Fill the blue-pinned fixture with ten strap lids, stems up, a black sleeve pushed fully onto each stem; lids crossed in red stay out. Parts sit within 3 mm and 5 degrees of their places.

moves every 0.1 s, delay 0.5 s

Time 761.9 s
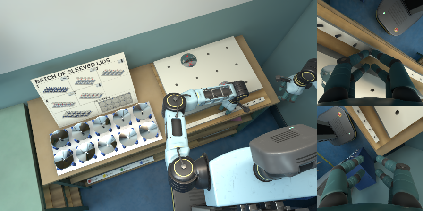C569 R645762365500600500525500597025t518479631i519521631m481521632r481479631e698726312 L587798360500600500437500423003t519509632i519490632m481493632r481508631e516730334

Li500519490r500483491
hold
hold
L499495499
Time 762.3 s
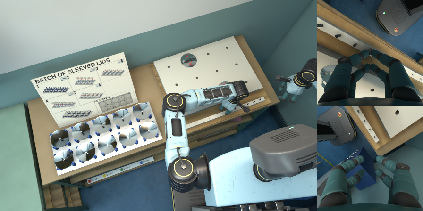C569 R646762365500600500525500597025t518479631i519521631m481521631r481479631e698726312 L587798360500600500437500423000t519508631i519492631m481495630r481506630e516730334

L499490499
L499482499
L496475498
L483468496
L465466493
L443473489e445485492
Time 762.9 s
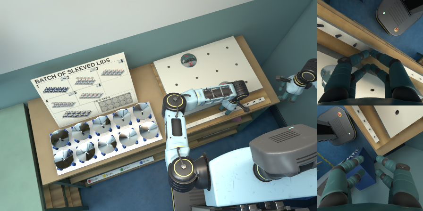C569 R646762365500600500525500597025t518479631i519521631m481521631r481479631e698726312 L587797360500600500437500423000t519508630i519492631m481495630r481506630e516729335

L426484486e432487483
L416493483
L412497482
L412499481
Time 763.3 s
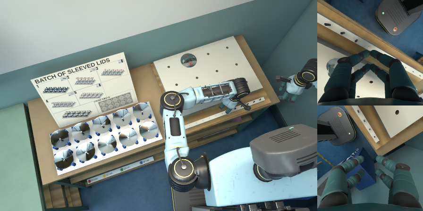C569 R646762365500600500525500597025t518479631i519521631m481521632r481479631e698726312 L583788360501600501437501423000t519508630i519492631m481495630r481506630e510726335

L412499481
L412500481
L412499480e444484436
L412499479
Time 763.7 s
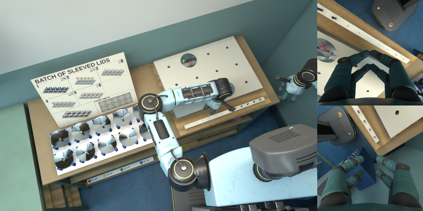C569 R645762365500600500525500597025t518479631i519521631m481521631r481479631e698725312 L559784355501600501437502423000t519508630i519492631m481495630r481506630e487722328

L412499477
L413500476
L413500474
L413499473
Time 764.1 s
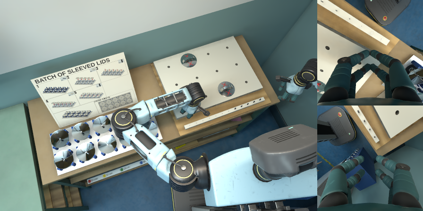C569 R645762365500600500525500597025t518479631i519521631m481521632r481479631e698725312 L532784350501600501437502423000t519508630i519492631m481495630r481506630e466719309

L414499471
L414499470
L415499468
L415499467
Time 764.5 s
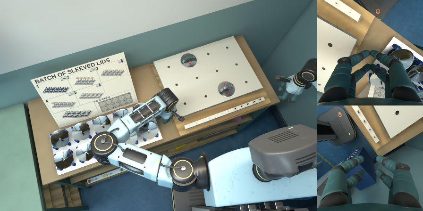C569 R645762365500600500525500597025t518479631i519521631m481521631r481479631e698726312 L504784343501600501437501423000t519508630i519492631m481495630r481506630e454714285

L416499466e507490455
L417499465e508494463
L418499464
L418499464
